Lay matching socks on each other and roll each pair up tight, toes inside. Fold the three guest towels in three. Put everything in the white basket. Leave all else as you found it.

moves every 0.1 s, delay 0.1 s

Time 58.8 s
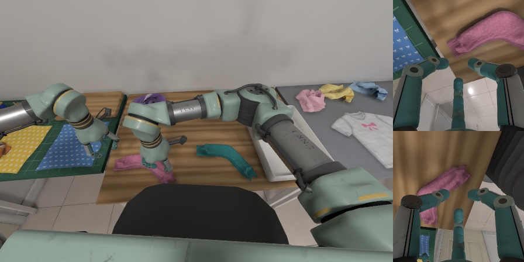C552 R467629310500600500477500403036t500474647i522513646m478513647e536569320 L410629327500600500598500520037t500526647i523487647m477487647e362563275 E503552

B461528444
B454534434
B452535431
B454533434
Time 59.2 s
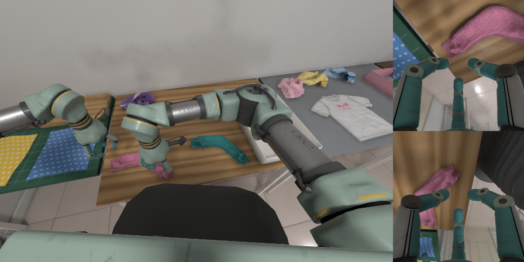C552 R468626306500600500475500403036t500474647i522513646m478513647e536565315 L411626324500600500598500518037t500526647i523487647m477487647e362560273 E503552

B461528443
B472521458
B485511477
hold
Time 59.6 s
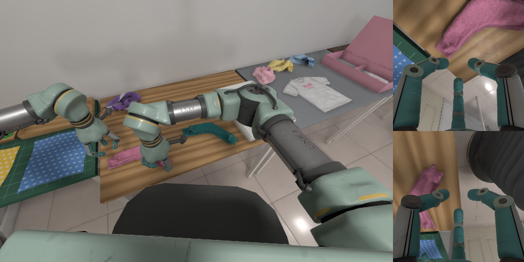C551 R469623310500600500476500403036t500474647i522513646m478513647e539562321 L413623328500600500598500519037t500526647i523487647m477487647e365557278 E503552

hold
hold
hold
hold
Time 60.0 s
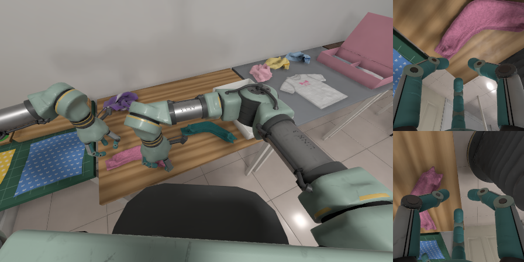C552 R468626312500600499476499403036t500474647i522513646m478513647e537565321 L411626329500600500598500519037t500526647i523487647m477487647e363560278 E503552

hold
hold
hold
hold
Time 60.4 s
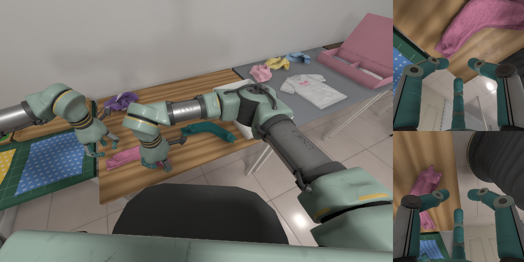C552 R467626311500600500476500403036t500474647i522513646m478513647e537565322 L410626328500600500598500519037t500526647i523487647m477487647e363560277 E503552

hold
hold
hold
Lt500508500i497502501m503502501
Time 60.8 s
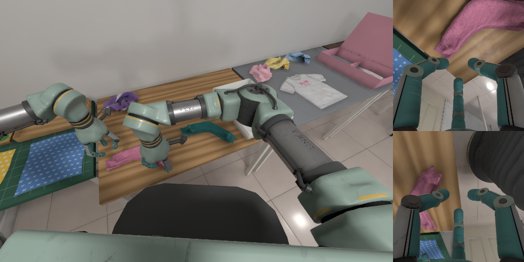C552 R467626311500600500476500403036t500474647i522513646m478513647e537565321 L411626328500600500598500519037t500526647i523487647m477487647e363560277 E503552

hold
Li497502501m503502501
Li497502501m503502501
Li497502501m504502501
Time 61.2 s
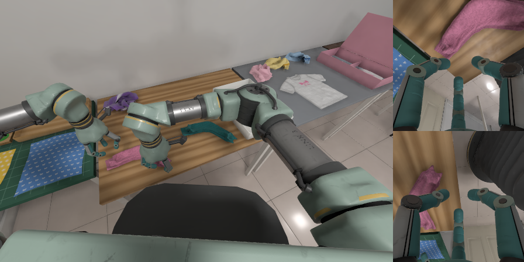C552 R467626311500600500476500403036t500474647i522513646m478513647e537565321 L411626328500600500598500519038t500533647i520488648m480488648e363560277 E503552

Li496502500m504502500
Li495503499m505503499
Li495503499m506503499
Li495503499m505503499
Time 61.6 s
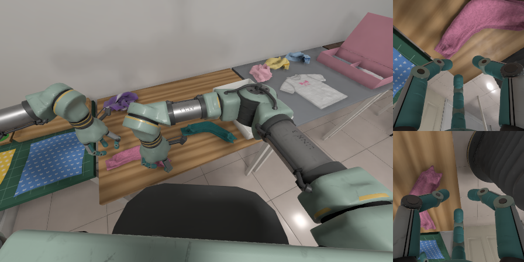C552 R467626311500600500476500403036t500474647i522513646m478513647e537565321 L411626328500600500598500519032t500534647i516490648m484490648e363560277 E503552

Li495503499m505503499
Lm503502499
hold
hold
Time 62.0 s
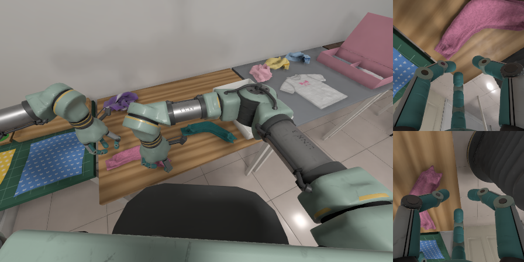C552 R467626311500600500476500403036t500474647i522513646m478513647e537565321 L411626328500600500598500519024t500534647i511494647m489494647e363560277 E503552

R503499502t500491500i508504500m492504500 L503498499500497500500
R505499504499499501500t500483500i515508500m485508500 L506499498501493501500
R509499508499499502500t500476500i521512500m479512500 L509499498501488501500
R511499511499498503500t500480500i518511500m482511500 L512499497502484501500
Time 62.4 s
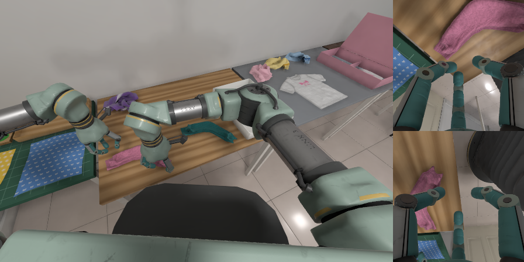C552 R468626312500600499476499403056t500463647i531518646m469518647e537565321 L411626328500600500597500523023t500534647i510494647m490494647e363560277 E503552

R513499514498498504500i512507500m488507500 L514499497502481501500
R514500515498498504500 L516499497503479502500
R514500516498498504500 L517499497503477502500
R514500516498497504500 L518500497503476502500
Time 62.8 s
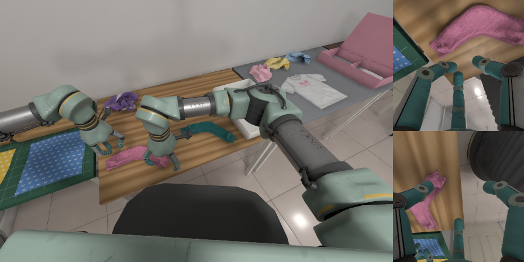C552 R471626316496600497478497402089t500447647i545526646m455526647e543566322 L415626328498600502591501542023t500534647i510494647m490494647e364561279 E503552

R514500517498497504500 L519500497503476502500
R514500517498497504500 L519500497503476502500
R513501517498498504500 L520500497503476502500
R513501516498498504500 L519501497502476502500
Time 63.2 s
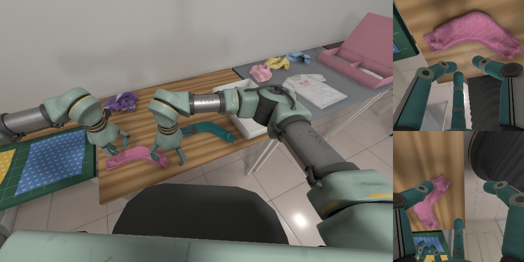C552 R475626321492600495482493402090t500447647i546526646m454526647e549567322 L420626327495600505577501563023t500534647i510494647m490494647e366563283 E503552

R512501516498498504500 L519501497502476502500
R512501516498497504500 L519501497502476502500
R512502515498497504500 L520501497503476502500
R511502515498497505500 L520501497503476502500
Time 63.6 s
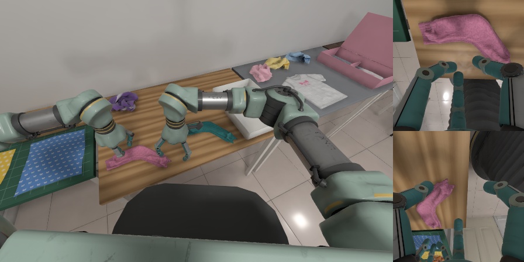C552 R478627327488599492485490402090t500447647i546526646m454526647e555568322 L426627326491599505558501581023t500534647i510494647m490494647e370566288 E503552

R511502515498497505500 L521502497503476502500
R510502515498498505500 L521502497503476502500
R510502515498498504500 L521502497505477502500
R509502515498498505500 L522502496508478503500
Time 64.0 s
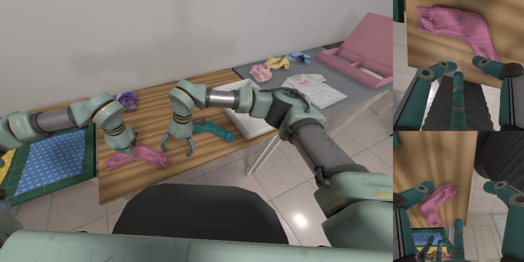C552 R481628332483598490488487402090t500447647i546526646m454526647e559569322 L432628326488599506536499593023t500534647i510494647m490494647e374569294 E503552

R509503515498497505500 L523503496510479504500e522505523
R509504515498497506500 L524504496511480505500e525502526
R509505515497497506500 L525504497511479506500e528498530
R509505515497498506500 L526505497511480506500e533497532
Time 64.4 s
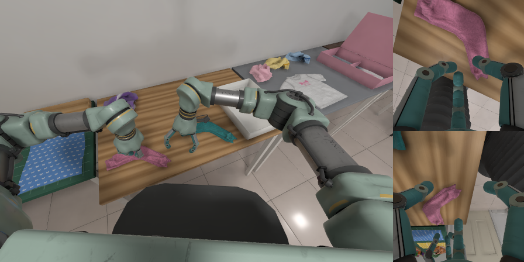C552 R484629336478597486492484402090t500447647i546526646m454526647e563571321 L438629325482598512514490599023t500534647i510494647m490494647e380571300 E503552

R509506516497498506500 L526506496511479506500e538494534
R509507516498498506500 L526507496512479506500e541490535
R508507515498497506500 L526508496512479506500e545485536
R507508514498497506500 L526508497512480506500e548486534
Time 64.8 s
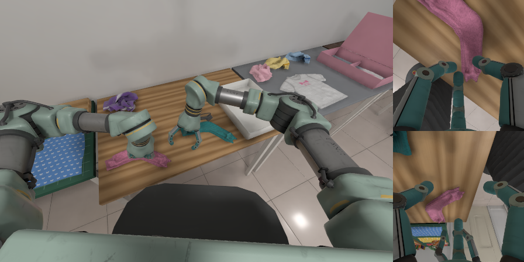C552 R487629340473595482496481402090t500447647i546526646m454526647e566571320 L447629323472594518492479597023t500534647i510494647m490494647e393567308 E503552

R507508514498497506500 L525508497512480505500e551487531
R507508513497498506500 L524509497512480505500e552492527
R506508513497498506500 L524509498512479505500e552497523
R506508512497498506500 L523510498511479506500e552500520
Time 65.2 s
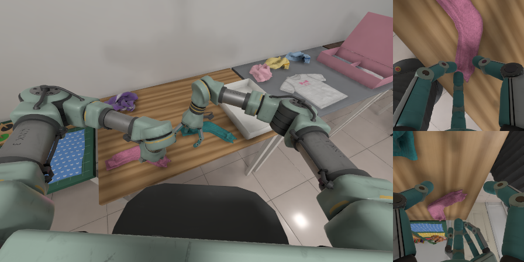C552 R489632345467592479500478402090t500447647i546526646m454526647e567573319 L454632322462590523474466590023t500534647i510494647m490494647e408562318 E503552

R505508511498497506500 L522510499511479506500e550501517
R504508510498497506500 L521511498512480506500e549503514
R503508509498498506500 L519512498513481506500e549504511
R503508508498498505500 L518512498515483506500e550503509
